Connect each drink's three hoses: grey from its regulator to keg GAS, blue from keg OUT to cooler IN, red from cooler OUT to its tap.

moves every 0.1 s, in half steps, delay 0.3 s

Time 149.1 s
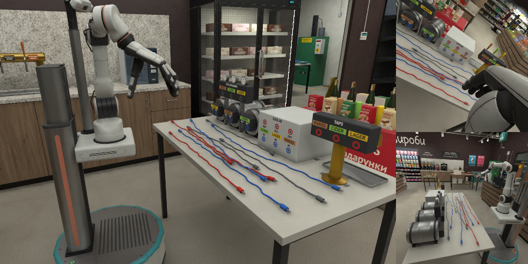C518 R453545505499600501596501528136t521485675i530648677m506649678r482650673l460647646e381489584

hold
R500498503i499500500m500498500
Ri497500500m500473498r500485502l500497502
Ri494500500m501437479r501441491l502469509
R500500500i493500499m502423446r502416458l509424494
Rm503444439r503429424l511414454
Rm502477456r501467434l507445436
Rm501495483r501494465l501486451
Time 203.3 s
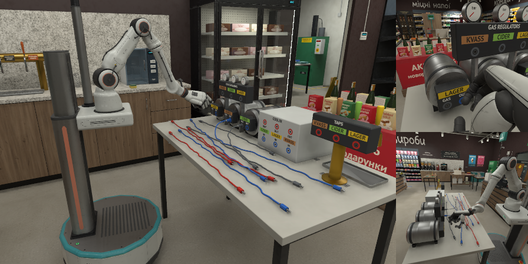C518 R508610721525578557597483481015t524541654i524592656m509562606r486557594l470555585e418478658

R507512486493464504500
R506516489492468507500
R505518490491468508500
R506518492491468508500
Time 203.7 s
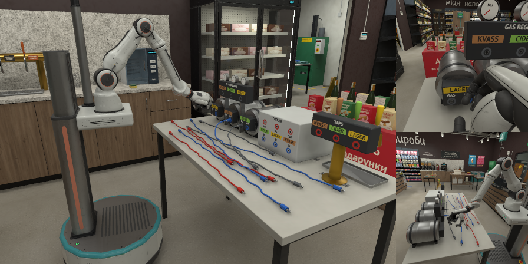C518 R508612719509581558599485505015t524541654i524592656m509562606r486557594l470555585e422479653

R506522492491468508500
R506522492490468506500
R505532493490468506500
R505544496491466505500
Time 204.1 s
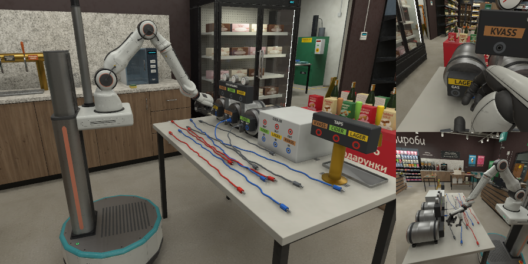C518 R508617716489585551594493533015t524541654i524592656m509562606r486557594l470555585e430484649

R502552496495470504500
R502548496498476501500
R499530498502486499500
R499510498
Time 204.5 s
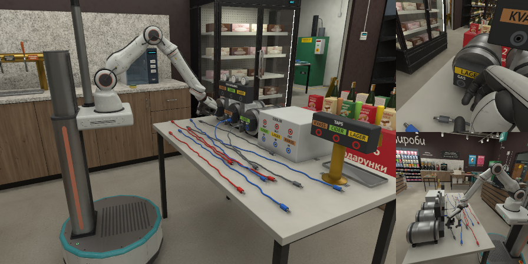C518 R509626715473588540583500555015t524541654i524592656m509562606r486557594l470555585e438494648

R499498498
hold
hold
hold
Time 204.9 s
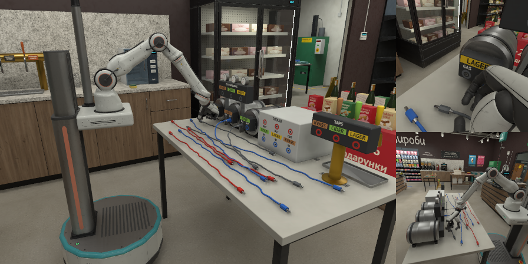C518 R508632714469587538578500562015t524541654i524592656m509562606r486557594l470555585e441498648

R490508516500498500500t500498500i500501500
R482520534500496500500
R477532544500494500500
R477536541500496500500
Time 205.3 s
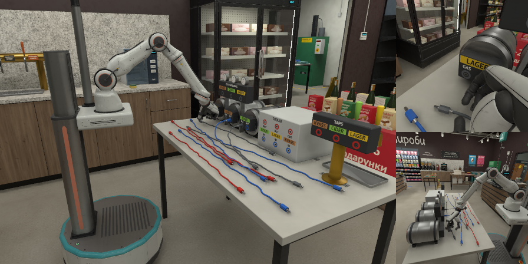C518 R508632716469587538578500563015t524541654i524593656m509562606r486557594l470555585e441499649

R485534523500498500500
R495526507
R499514498
hold
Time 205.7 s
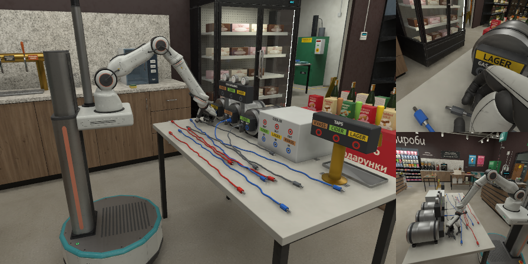C518 R504639724467587536576501565017t524539654i525593656m509562606r486557594l470555585e442503654

Ri499501501
Rt500504501i500498501
Rt500506501i500496501
hold
Ri500495500
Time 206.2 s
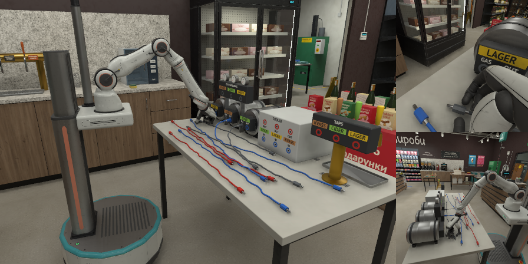C518 R504641724468587537576500565017t525539654i525593656m509562606r486557594l470555585e443505655

Ri500495500
Rt499501500
Rt499502500i501496500
Rt499503500i501496500
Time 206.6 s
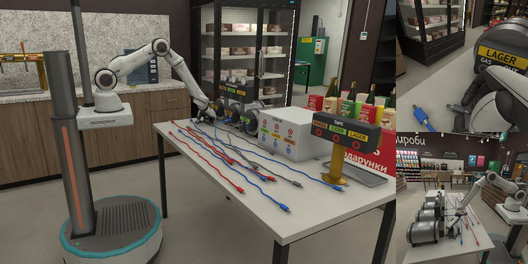C518 R504641724468587537576500565009t526545655i525588656m509562605r486557594l470555585e443505655

Rt499504500i501496500
Ri500496500
Rt499503499i500496499l501500499
Rt500514493i502486492m500500496r500500497l501501497
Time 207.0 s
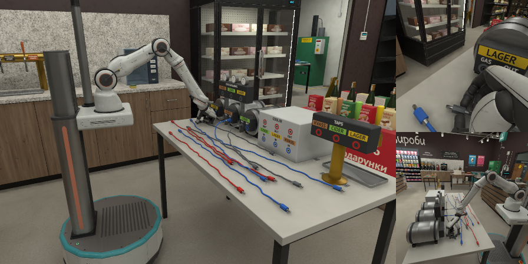C518 R504641724468587537576501565004t526547654i526583656m509562605r486557594l470555585e443505655

Rt502525487i505477485m500499495r500500496l501501496
Rt503528485i506475483r500500496
Rt503528486i506474484m500500495r500500496l501501496
Rm500500495r500500496
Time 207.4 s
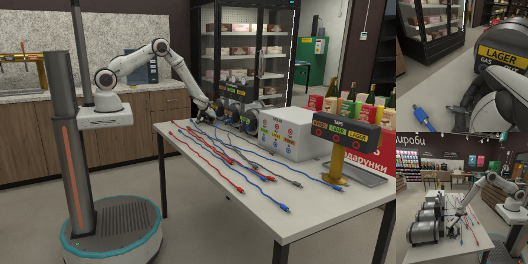C518 R504642724468587537576501565001t525549653i526581655m509562603r486557592l470556583e443505655

Rr500501496l501501497
Rm500500496r500501496l500501497
Rm500500496r500501496l500501497
R499498498
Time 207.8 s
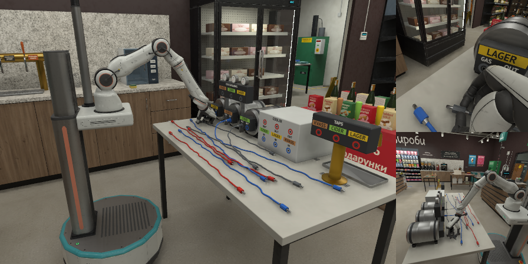C518 R504642724468587537576501565000t526550653i526580655m509561597r486557587l470557578e443505655

R499478498502508499500m500501496r499501496l500501497
R497456497502518499500t503526487i505475485l500501497
R496438495502526499500t502522489i504479488m500501497r500501497l500501497
R493440495504532499500t503523488i505477486m500502498r500502498
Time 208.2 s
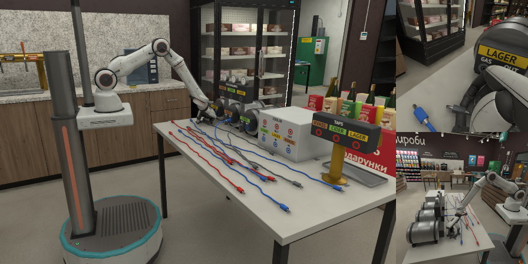C518 R504641724468587537576501565000t525550653i526581655m509561593r486558583l470558575e442504654

R493452495507534496500t504526486i505475484
R493466492509534495500t504527485i505474483r499502499
R493474492509534495500
R493476495509536495500
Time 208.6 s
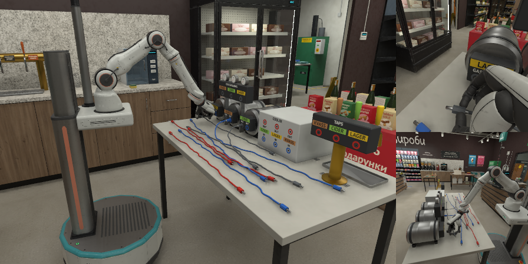C518 R504629724478586545588498547001t525550654i526581656m509563589r486560579l469559572e434491654

R493474495509536495500
R493474495509534495500
R493474495509534495500
R493476495509536495500
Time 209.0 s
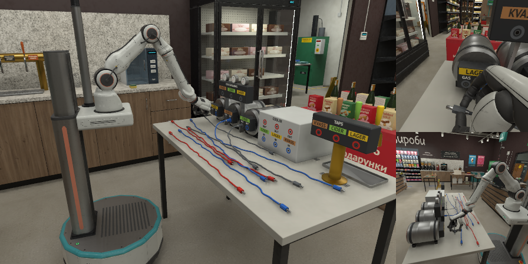C518 R504623723495584555597492521001t525550653i526581656m509564588r485561579l469559572e427485656

R493478498509536495500
R494480500507536496500
R496484498506536498500
R493486498504536499500
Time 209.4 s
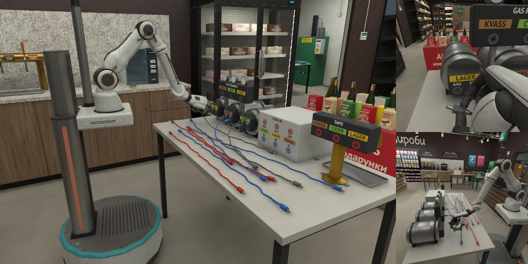C518 R503618723513579559599488494001t525550653i526581656m509564588r485561579l469559572e421481660

R494488500506536500500
R496490501504536502500
R496496501501536504500
R496500501500536506500
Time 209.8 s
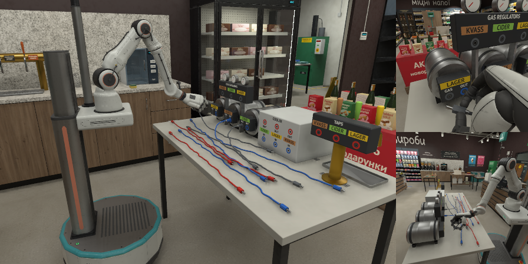C518 R503615722529577557594488468001t525550653i526581656m509564588r485561579l469559572e415480665

R497506500498536507500
R498510501498536510500
R500516503495534512500
R500520503495534515500
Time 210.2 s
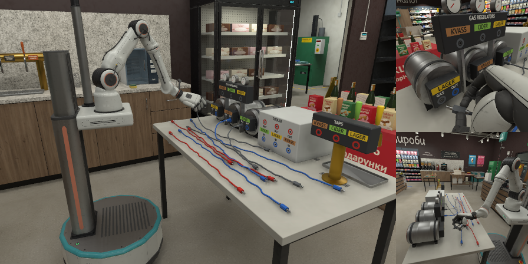C518 R503614721541577548582492443001t525550653i526581656m509564588r485561579l469559572e411481671

R501522502495534515500
R501522502495532515500
R508522506496532514500
R516520510498532513500
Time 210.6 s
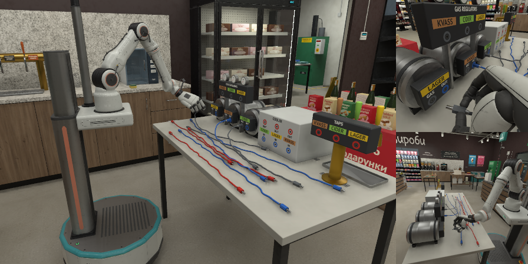C518 R503619721544583535565497424001t525550653i526581656m509564588r485561579l469559572e411485677

R525516513497526508500
R526512515498520504500
R515506508500510500500
hold
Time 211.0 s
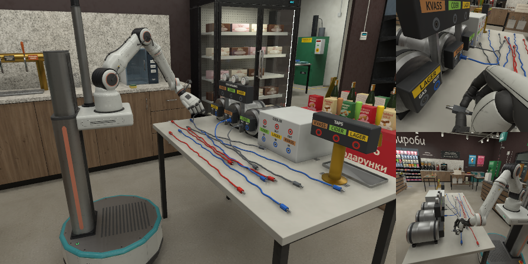C518 R505624722543588522545500411001t525550653i526581656m509564588r485561579l469559572e415494683

R500496497t504526486i505475485
Rt503522489i504479488m500501499r500501499l500501499
Rt503518492i504483491m500501497r500502497l500501498
Rt502514494i502486493
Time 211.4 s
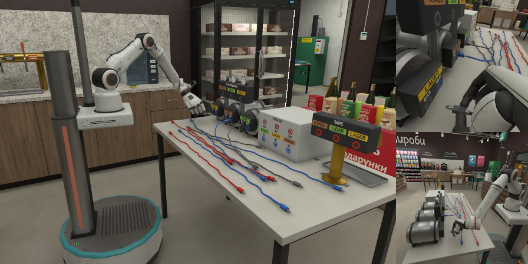C518 R508626723544588519539500408001t525550653i526581656m509564588r485561579l469559572e416497685

Rt502512495i498488494m500500499r500501499l501500500
Rt503513493i495488493m500500502r500500501
hold
Rt504513493i502489494m500499502r499499501l501499502
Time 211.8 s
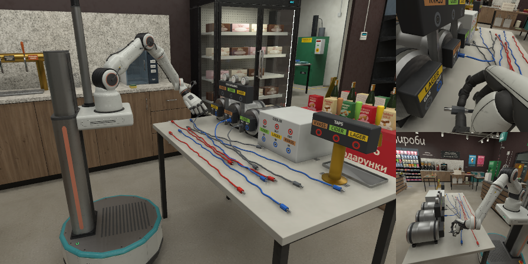C518 R508626723544588519539500408002t524550655i530580656m509565586r486562577l468561570e416497685

hold
hold
hold
hold
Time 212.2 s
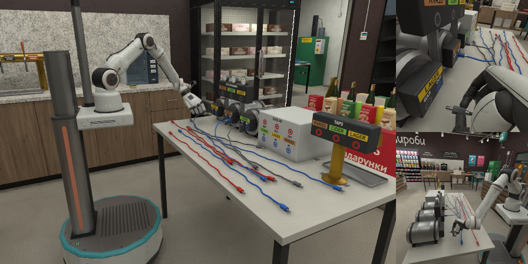C518 R508626723544588519539500408002t525549654i526581656m509564588r486561578l469560571e416497685

hold
hold
hold
R515496508500502503500
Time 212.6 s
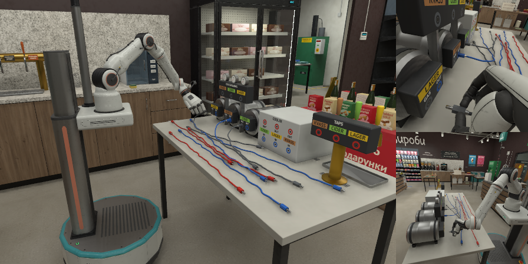C518 R508625723544588519539500408002t526549653i526581656m509564588r485561579l469560572e416497685

R530496519498504504500
R535498523497504505500t502515494i503485492
R530498516t502514494i503486493
R521496509t502512495i502488494
R511496504
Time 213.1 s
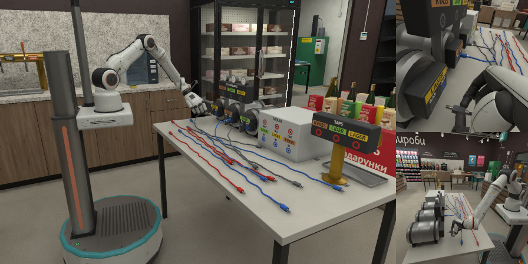C518 R513625726542589517538500407002t526549653i526581656m509564588r485561579l469560572e419502687

R507496502
R506498500
R506498500
R507496502
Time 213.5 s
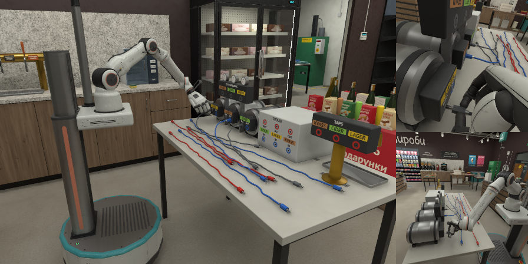C518 R517625728541590516537500407002t526549654i526581656m509564588r485561579l469560572e420504687

R508496503
R510496505t503515494i503485492
R508498503t504518492i504482490
Rt504521491i504479488
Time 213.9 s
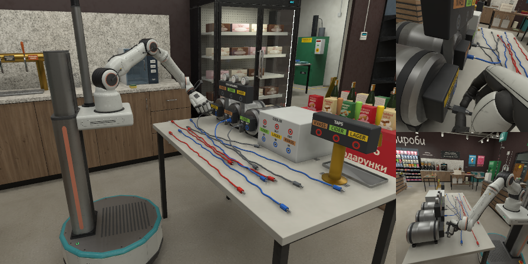C518 R518625729542589516537500407002t525549653i526581656m509564588r485561579l469560572e421505687

Rt504523488i503476485
Rt505526486i500474482
Rt506527485i503473482
hold
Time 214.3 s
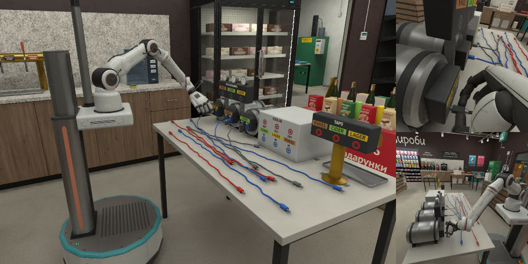C518 R520625729542589516537500407001t525550654i530581656m509564588r485561579l469560572e422506687

Ri506474483
R502498499500502500500t506524487i505477485r500501499
R505496503500506500500t505520490i504480488m500501497r500502498l500501498
R510496505500510500500t505516493i503484491
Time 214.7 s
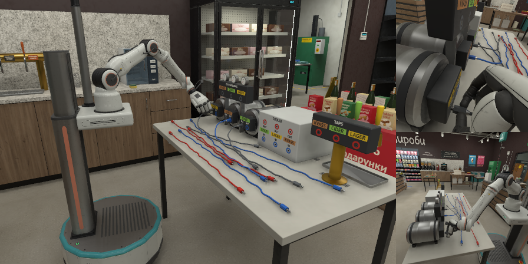C518 R520625730542589517537500407001t524550653i526581656m509564588r485561579l469560572e422506688

R512496508500510500500t506517492i504482490m500501499r500500499l500500499
R515498511501510502500t506520490i504480488m500500502r500499501l501499501
R519496513503510500500t504523488i505477486
R522496513502510499500t505526487i505475484m500499502
